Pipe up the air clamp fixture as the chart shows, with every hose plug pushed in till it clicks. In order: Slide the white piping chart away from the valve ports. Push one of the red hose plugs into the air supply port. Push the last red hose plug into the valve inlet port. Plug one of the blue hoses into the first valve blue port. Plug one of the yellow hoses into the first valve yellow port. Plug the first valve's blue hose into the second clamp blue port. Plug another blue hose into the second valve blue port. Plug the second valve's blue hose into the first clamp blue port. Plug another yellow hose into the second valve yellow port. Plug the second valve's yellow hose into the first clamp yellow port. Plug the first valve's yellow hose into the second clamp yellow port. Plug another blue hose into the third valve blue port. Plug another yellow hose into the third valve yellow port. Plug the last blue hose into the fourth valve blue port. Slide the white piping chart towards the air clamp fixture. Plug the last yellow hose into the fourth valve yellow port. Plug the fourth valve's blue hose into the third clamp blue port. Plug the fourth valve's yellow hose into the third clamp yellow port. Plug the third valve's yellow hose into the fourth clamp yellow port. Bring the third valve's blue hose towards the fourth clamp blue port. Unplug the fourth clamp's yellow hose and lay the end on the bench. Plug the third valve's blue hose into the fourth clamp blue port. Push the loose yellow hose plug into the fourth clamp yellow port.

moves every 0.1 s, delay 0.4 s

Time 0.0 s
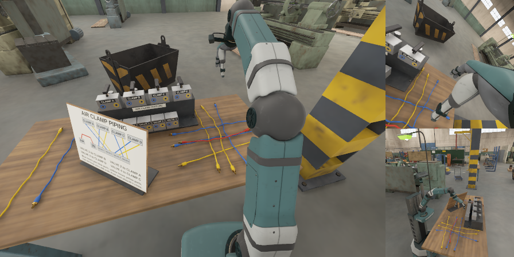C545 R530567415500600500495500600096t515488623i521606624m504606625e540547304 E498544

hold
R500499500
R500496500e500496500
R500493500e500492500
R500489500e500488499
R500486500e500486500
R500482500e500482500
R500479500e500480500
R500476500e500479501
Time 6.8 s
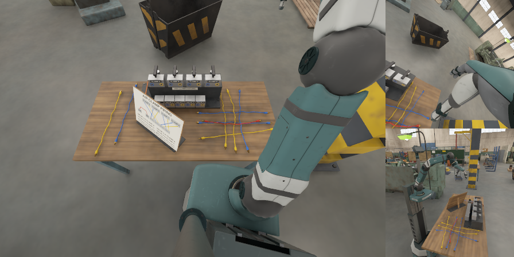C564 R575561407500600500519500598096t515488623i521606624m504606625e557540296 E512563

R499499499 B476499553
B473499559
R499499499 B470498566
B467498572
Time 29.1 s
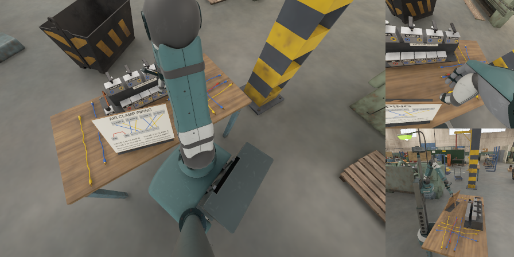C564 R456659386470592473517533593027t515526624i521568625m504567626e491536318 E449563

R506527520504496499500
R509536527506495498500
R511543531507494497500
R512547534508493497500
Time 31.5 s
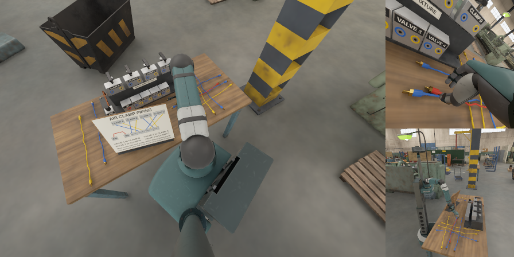C564 R471734432495600499488500599027t515526624i521568625m504567626e488602367 E449563

R495511499t500499500i500499500m501500500
R498510499t500506498i500495499m500499499
Rt500502500i500498500m500498500
Rt501507498i500495498m500497499
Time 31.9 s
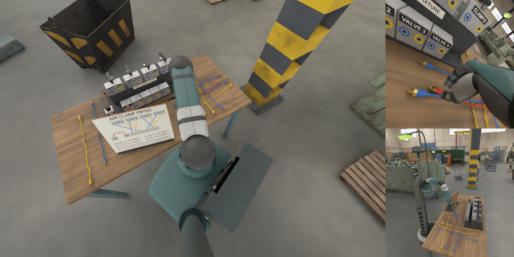C564 R468737431495600499486500599012t515533624i521561625m504561625e486605368 E449563

Rt501513495i499491496m500494498
Rt500501500i500499500m500499500
Rt500505498i500497499m500498499
R500502500t500497501i500501501m500502501
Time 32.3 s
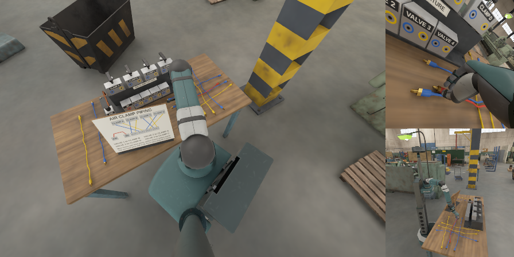C564 R467740431495600499486500599006t515537624i521557625m504558625e486608368 E449563

R500504500t500498501i500501501m500501501
R500505500t500498501i500501501m500500501
R500505500t501505499i500497499m500498500
R500505499t500496502i500503501m500501501
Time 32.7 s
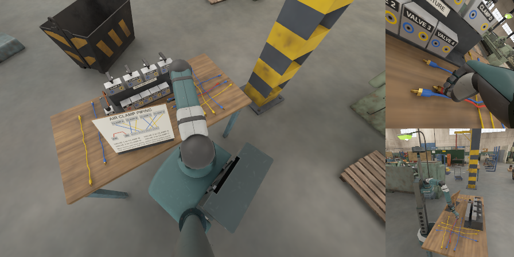C564 R467740431495600499486500599000t515542622i521553624m504556624e486608368 E449563

R500500500m500503502
Rm500505503
R499500500m500505502
hold
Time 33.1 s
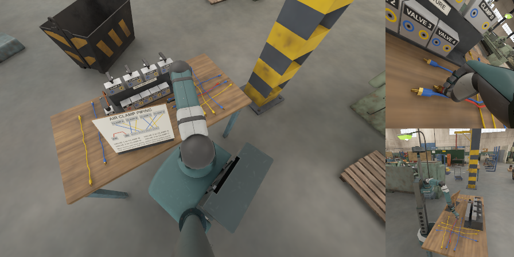C564 R467742431495600499486500599000t516541622i521554624m504555623e486609368 E449563

Rm500500499
Rm500499500
hold
Rm500499500
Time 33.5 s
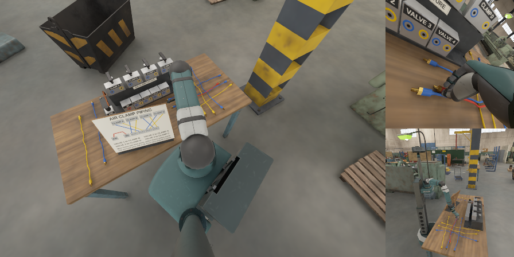C564 R467742431495600499486500599007t515536625i521558626m504559626e486609368 E449563

hold
R498501504
R496501508500499500500
R495501510
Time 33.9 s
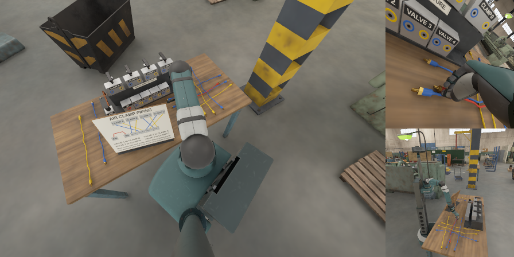C564 R467742431495600499486500599007t515536625i521558626m504559626e486609368 E449563

R495501510
R495502509
R496502509
R497502506t500501499
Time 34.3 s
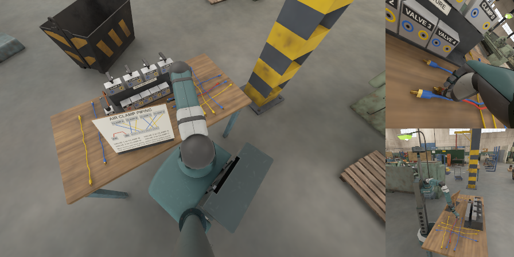C564 R466742433495600499485500599007t515536625i521558626m504558625e485611368 E449563

hold
hold
hold
hold
